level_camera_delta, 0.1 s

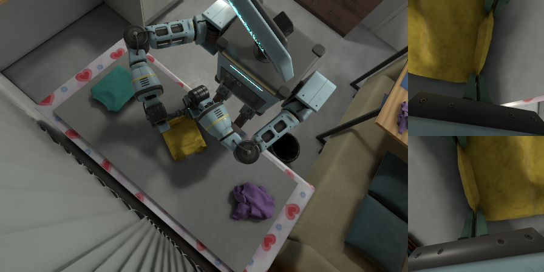R -41 1041 364, 9 99 10, 47 5 -88, 6. L 81 1037 428, -13 99 -2, -45 -5 89, 5. Base. Camera 1086, 15 95 29, 99 -16 0

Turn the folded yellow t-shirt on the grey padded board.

R491504489501487502494 L483504503502487502495 B500500500
